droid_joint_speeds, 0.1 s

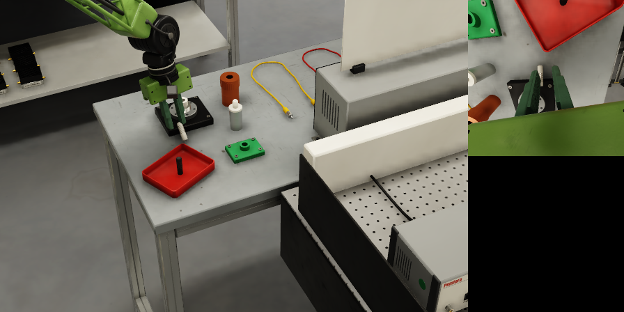R joints -7 38 100 -18 41 -70, 870 46 56, 5 -20 -98, -100 0 -5, 23. Torso joints 613. Camera 222 -1301 1191, 39 66 -64, 84 -53 -3

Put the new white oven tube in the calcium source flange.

[-0.01, 0.10, -0.24, 0.40, 0.23, 0.07, 0.78, 0.000]
